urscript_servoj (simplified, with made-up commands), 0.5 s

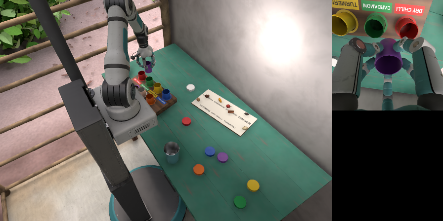R joints -55 42 99 -1 39 4, 382 454 167, 1 0 -100, 63 77 1, 43, tips 0 -27 147, 28 -9 146, 18 25 146, -18 25 146, -27 -9 146. Torso joints 890. Base. Camera -66 -694 1123, 28 59 -76, 86 -51 -9
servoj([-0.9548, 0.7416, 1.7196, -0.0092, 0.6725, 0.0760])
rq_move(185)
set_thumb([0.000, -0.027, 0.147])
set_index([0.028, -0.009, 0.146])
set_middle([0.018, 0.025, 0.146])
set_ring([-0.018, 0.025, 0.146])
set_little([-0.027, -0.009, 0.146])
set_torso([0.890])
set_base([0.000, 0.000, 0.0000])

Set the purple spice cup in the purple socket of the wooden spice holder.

servoj([-1.1216, 0.6735, 1.9388, -0.0053, 0.5266, 0.2394])
rq_move(209)
set_thumb([0.000, -0.016, 0.142])
set_index([0.015, -0.004, 0.140])
set_middle([0.009, 0.012, 0.140])
set_ring([-0.010, 0.012, 0.140])
set_little([-0.012, -0.003, 0.139])
set_base([0.000, 0.000, -0.0003])
